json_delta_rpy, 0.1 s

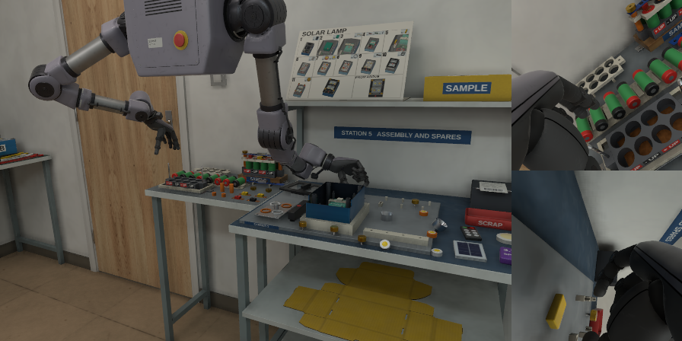R 445 -393 55, -41 -70 -59, 80 -59 14, 23, tips 16 20 108, 23 72 110, 5 43 74, -11 40 66, -27 38 59. L 275 360 178, 0 0 -100, -100 0 0, 96, tips 15 12 123, 26 -105 124, 5 -106 125, -16 -106 122, -40 -102 103. Base. Camera -901 -718 451, 85 48 -23, 48 -87 -3

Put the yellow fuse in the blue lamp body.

{"right": {"position": {"x": 0.0, "y": 0.2, "z": -8.5}}}
